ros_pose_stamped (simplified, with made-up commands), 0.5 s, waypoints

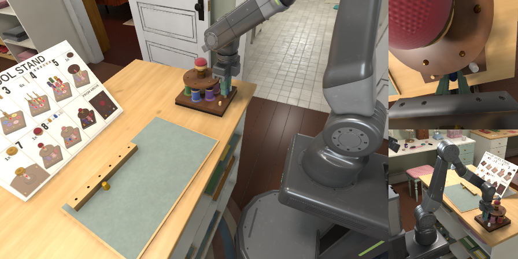R 432 -149 63, 0 0 -100, -18 -98 0, 17. Base. Camera 225 498 541, 34 -62 -71, -90 -42 -6
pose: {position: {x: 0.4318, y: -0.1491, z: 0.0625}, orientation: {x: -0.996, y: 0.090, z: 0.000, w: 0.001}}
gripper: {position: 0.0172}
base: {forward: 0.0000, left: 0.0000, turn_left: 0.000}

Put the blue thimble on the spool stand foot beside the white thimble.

pose: {position: {x: 0.4323, y: -0.1496, z: 0.0460}, orientation: {x: -0.996, y: 0.090, z: 0.000, w: 0.000}}
gripper: {position: 0.0082}
base: {forward: -0.0001, left: 0.0000, turn_left: 0.000}
